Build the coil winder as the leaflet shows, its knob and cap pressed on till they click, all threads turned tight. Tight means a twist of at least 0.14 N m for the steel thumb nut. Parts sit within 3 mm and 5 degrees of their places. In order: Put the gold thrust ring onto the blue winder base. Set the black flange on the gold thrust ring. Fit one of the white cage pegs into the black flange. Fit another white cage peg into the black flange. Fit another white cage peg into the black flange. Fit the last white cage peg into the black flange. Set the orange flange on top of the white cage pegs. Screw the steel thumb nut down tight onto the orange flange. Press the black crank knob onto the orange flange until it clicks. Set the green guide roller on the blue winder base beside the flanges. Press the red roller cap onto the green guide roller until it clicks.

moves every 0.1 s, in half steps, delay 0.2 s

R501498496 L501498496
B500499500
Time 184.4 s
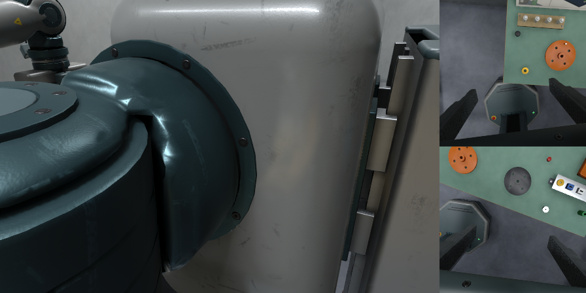C525 R499551466500600500546500589128e575519478 L417568395500600500546500589128e382512318

B500495499
L501498499 B501489498
B501482498
B502477497
B502471496
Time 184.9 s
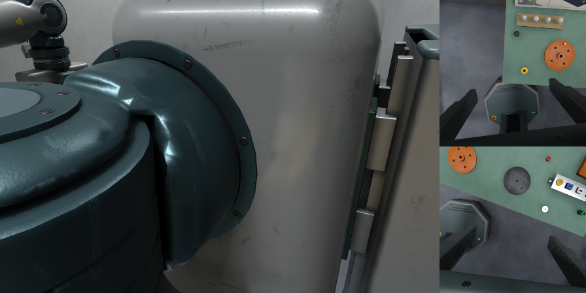C525 R500551468500600500546500589128e577519481 L418568397500600500546500589128e384512322

B503466495
B503461495
B503457494
B503453493
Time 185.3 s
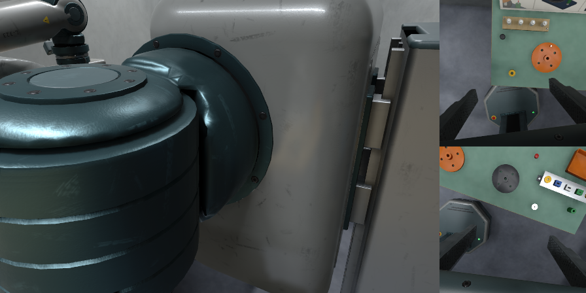C525 R507551480500600500547500588128e585519493 L424568410500600500547500588128e389512337

B503449492
B504445492
B504441492
B504438491
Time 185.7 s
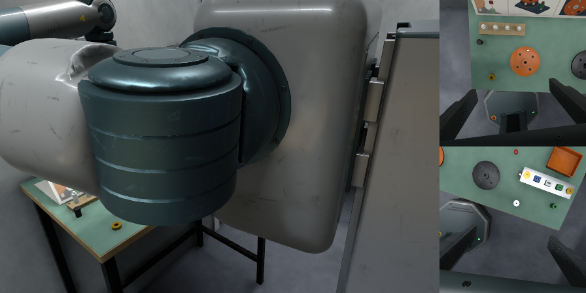C525 R516551496500600500549500587128e593519505 L432568427500600500549500587128e396512352

B504435491
B504433490
L501498496 B504432490
B504432490
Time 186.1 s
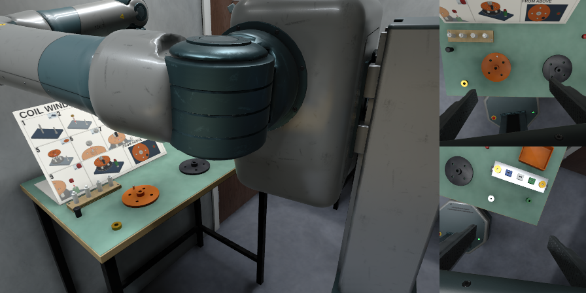C525 R533552522500600500551500586128e612519532 L447568456500600500551500586128e410512385

B505431491
B505430490
B505431490
B505432490
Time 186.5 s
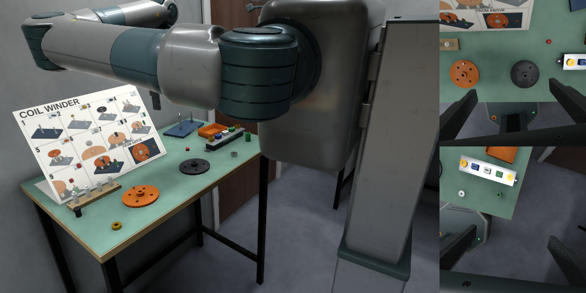C525 R548552544500600500553500585128e625519550 L461568480500600500553500585128e420512407

B505433491
B504435491
B504438491
B504441491
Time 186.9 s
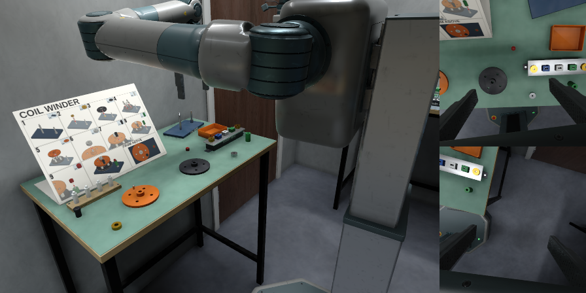C525 R568552573500600500556500583128e647519578 L478568511500600500556500583128e437512442

B504443492
B503447493
B503451493
B503456493
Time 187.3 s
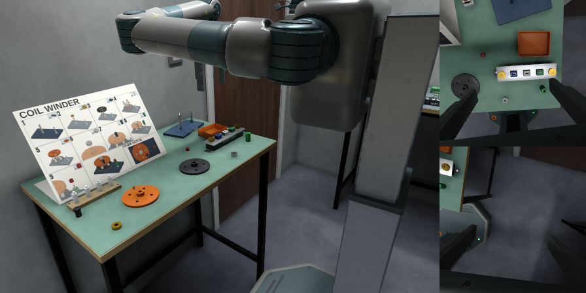C525 R582552591500600500557500582128e659519592 L491568532500600500558500582128e446512460

R500496494 B503460494
B502465495
B502471496
B502476497
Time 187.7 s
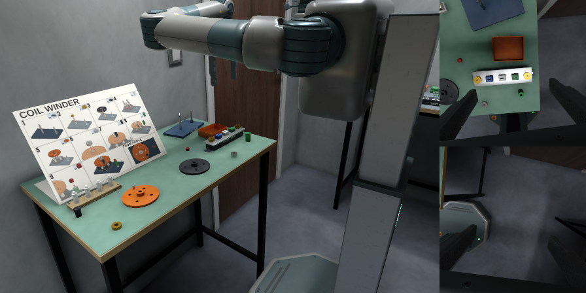C525 R596552609500600500559500581128e673519610 L504568551500600500559500581128e458512482

B501482497
B501487498
B500493499
hold
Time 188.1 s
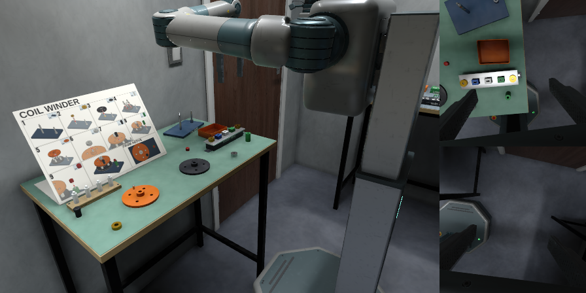C525 R602552617500600499560500580128e679519616 L509568560500600499560501580128e463512490

hold
hold
hold
hold
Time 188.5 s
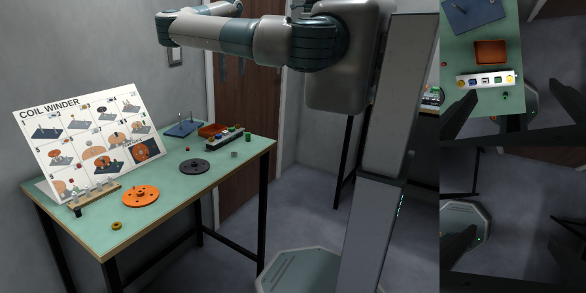C525 R603551617500600500560500580128e680519616 L510568561500600500560500580128e463512490

R484516482 L489506473500498500500
R464534463500500500460e454546528 L473514444500494500500
R439556440500498500460e432558537 L453524409500490500500
R421568426500498500460e419552539 L442528390501488499500
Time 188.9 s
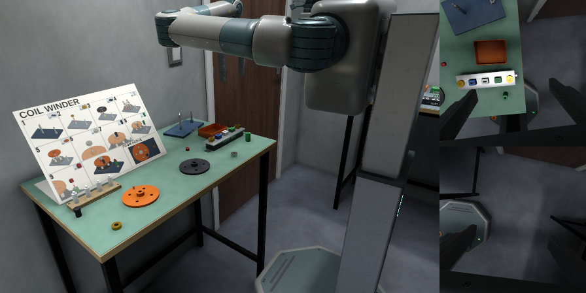C525 R603552617500600500560500580128e679520616 L510568560500600500560500580128e463513490

R415576418500498500460e411546539 L437532377500486500500
R414578416500500500469e406536538 L437532375500486500500
R417578419e399530534 L438534376500486500500
R417578419e393530531 L440532377499486499500
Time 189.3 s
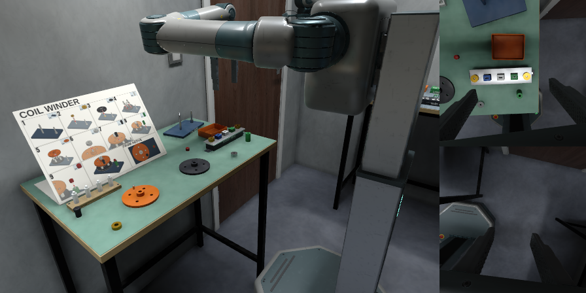C525 R589565605501600500559500580048e663531624 L500574542500600501554500584128e451517469

R415580418e386536527 L438534376499486499500
R418578418500498503500e382540521 L438534376497486500460
R429566430e396538514 L437534375499486501460
R446550444e418528508 L437534375499486501460
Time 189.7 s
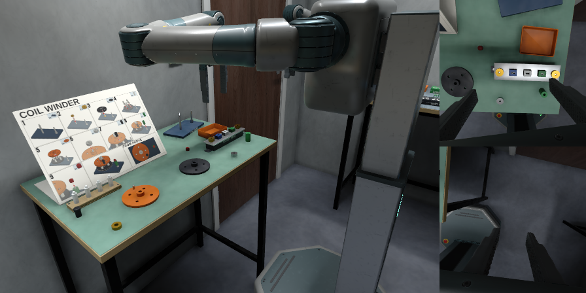C525 R575578592501600500560500580048e644536629 L490579521500600501547499588128e445522446

R469528466e451516503 L438534376500486500460
R487512482e477508501 L438532376500486500460
Re493504499 L438534376500486500500
L438534376497486500500
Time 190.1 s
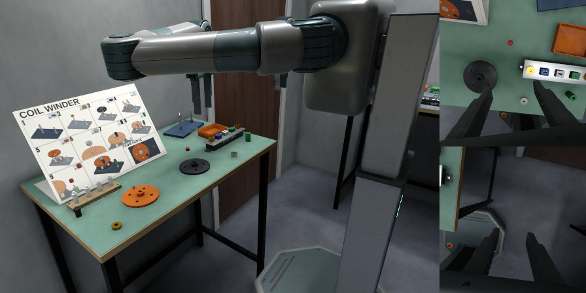C525 R566586583500600500559500581048e634539630 L480585503500600501540500591058e444525427

L437534377497486500500
L437534377499486501500
L438534379500486500500
L438534379500486500500
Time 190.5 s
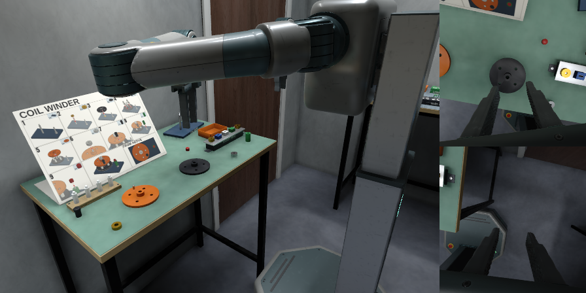C525 R566587583500600500559500581048e633540630 L468591480500600500532500595048e450528395

L437532377499484501500
L437532377499484501500
L438532376499486501500
L438532379500486500500
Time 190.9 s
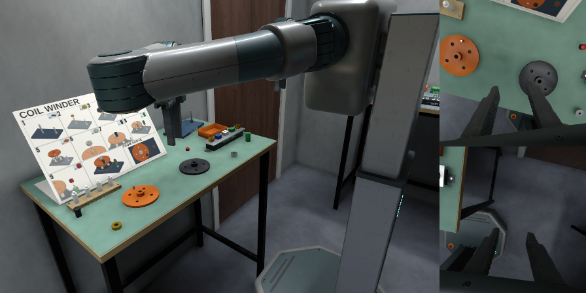C525 R566587583500600500559500581048e633540630 L457597460500600500524500597048e460528372

L440534377499486501500
L438532379499486501500
L438534379499486501500
L438532379499486501500
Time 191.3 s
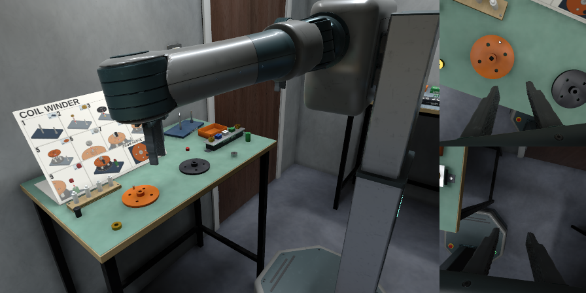C525 R566587583500600500559500581048e633540630 L447603440501600500515500599048e472526357

L437534377500486503500
L438534379500486503500
L441544384500486503500
L449554397499488501500
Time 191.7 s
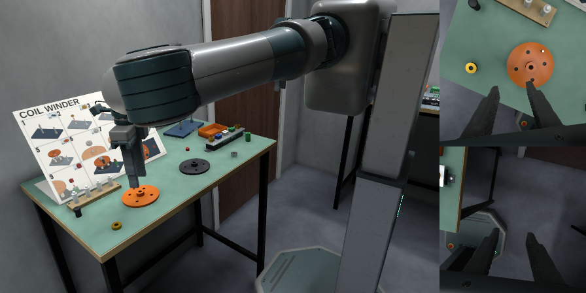C525 R566587583500600500559500581048e633540630 L436609419500600500508500600048e481523348

L464564425
L479562455499494501500
L492544482
L498522496
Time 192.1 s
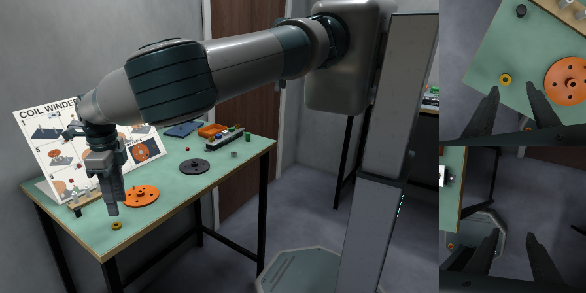C525 R566587583500600500559500581048e633540630 L428617404500600500502500600048e484522346

hold
hold
hold
hold
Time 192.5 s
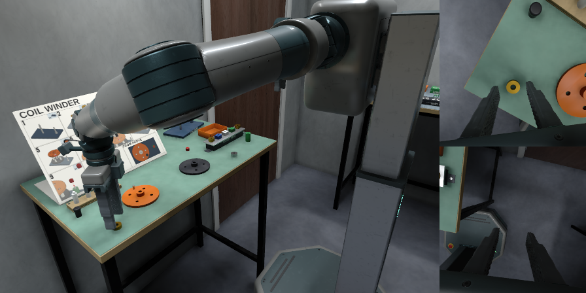C525 R566587583500600500559500581048e633540630 L427623402500600500500500600048e483523346

hold
R503498500 L503494500
L504494501
hold
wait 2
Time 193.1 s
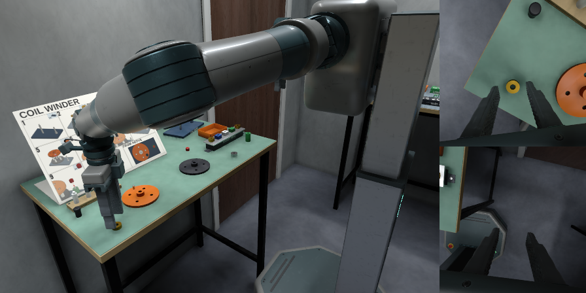C525 R566587583500600500559500581048e633540630 L427623402500600500500500600048e483523346

L501512499
L501524499
L501532499501502499500
L501530499
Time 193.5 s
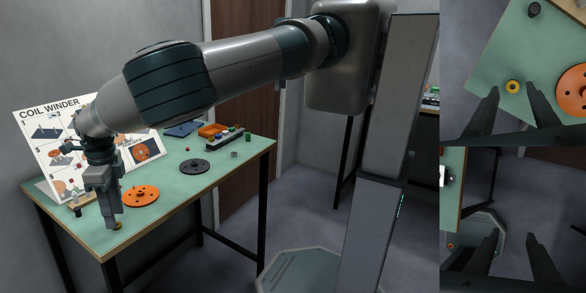C525 R566587583500600500559500581048e633540630 L427624402500600500500500600048e483523346

L501520499
hold
hold
hold
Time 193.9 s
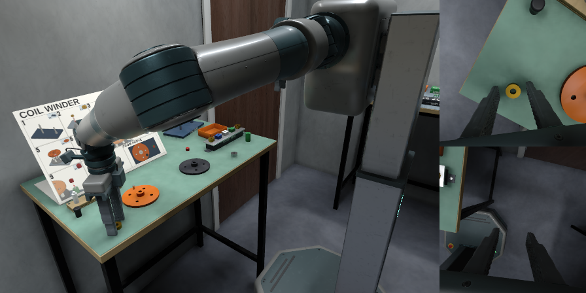C525 R566587583500600500559500581048e633540630 L427629402500600501501499600048e482524347

L504498501499500501460
L503498500499500501460
L503498500500500500464
hold
hold
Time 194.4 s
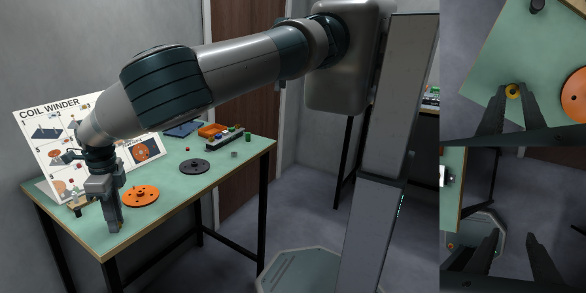C525 R566587583500600500559500581048e633540630 L427629402500600500501500600024e481524347

hold
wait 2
L501468501
L503438506
L505410530500502500500
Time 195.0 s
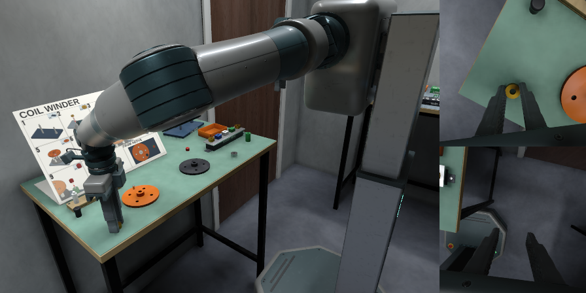C525 R566587583500600500559500581048e633540630 L427629402500600500501500600024e481524347

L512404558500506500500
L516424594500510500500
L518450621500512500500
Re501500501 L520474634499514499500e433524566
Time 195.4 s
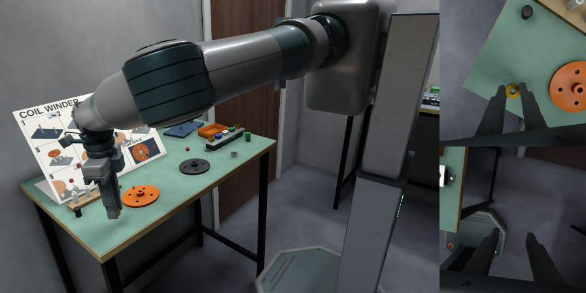C525 R566587583500600500559500581048e633540630 L427617405500600500502500600024e483522346

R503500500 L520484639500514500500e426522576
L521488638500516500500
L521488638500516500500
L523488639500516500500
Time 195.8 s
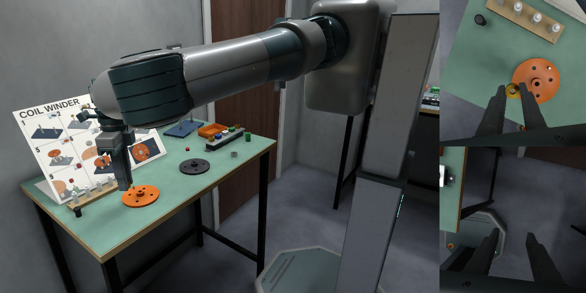C525 R566587583500600500559500581048e633540630 L430611429500600500510500599023e470526358

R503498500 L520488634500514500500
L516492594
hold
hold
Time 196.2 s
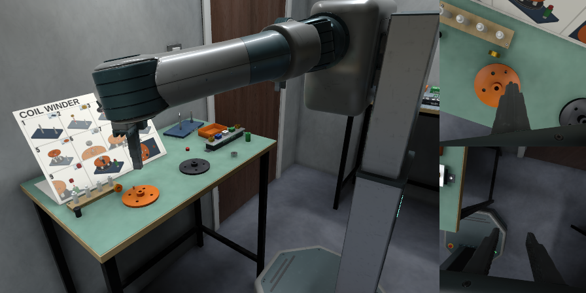C525 R566587583500600500559500581048e633540630 L433609450500600499518501598000e461529371

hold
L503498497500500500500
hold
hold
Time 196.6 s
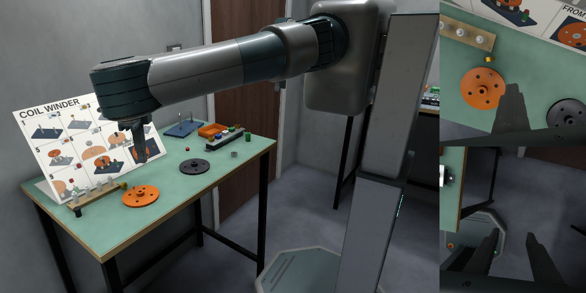C525 R566587583500600500559500581048e633540630 L434609456500600500520500598000e459530375

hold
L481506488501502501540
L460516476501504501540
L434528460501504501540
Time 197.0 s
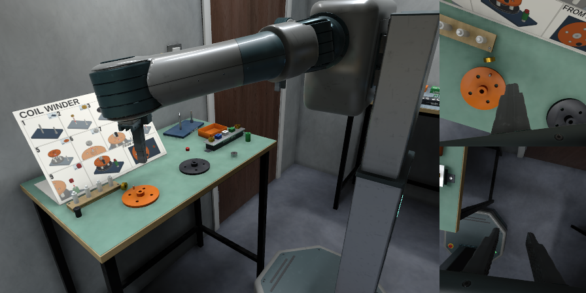C525 R566587583500600500559500581048e633540630 L434609456500600499520501598000e459530375

L422536454500506500516
L431542460
L452542472500504500500
L477528487
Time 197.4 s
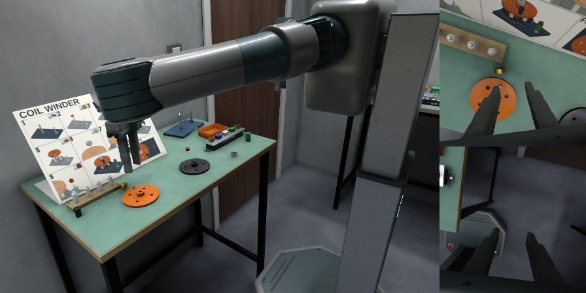C525 R566587583500600500559500581048e633540630 L425613451500600500522500597044e459531374

L493514493
hold
hold
hold
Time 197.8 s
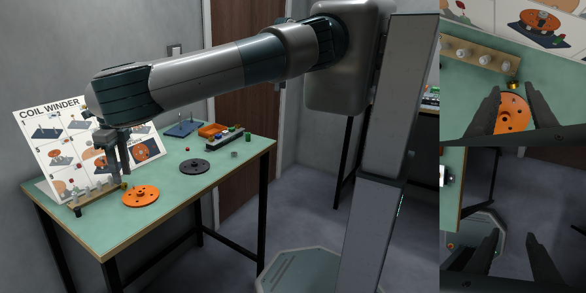C525 R566587583500600500559500581048e633540630 L419619447501600500524500597044e459533374

hold
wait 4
L503516500
L503534500501500501500
L503546500
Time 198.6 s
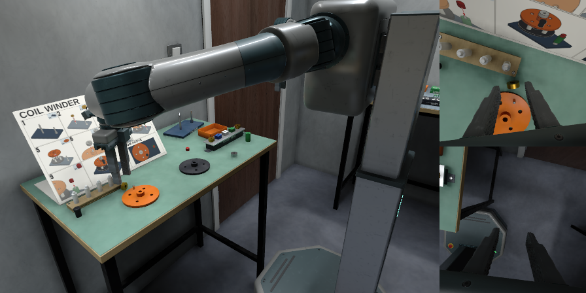C525 R566587583500600500559500581048e633540630 L419619447500600500524500597044e459533374

L501544499
L503528500
L503514500
hold
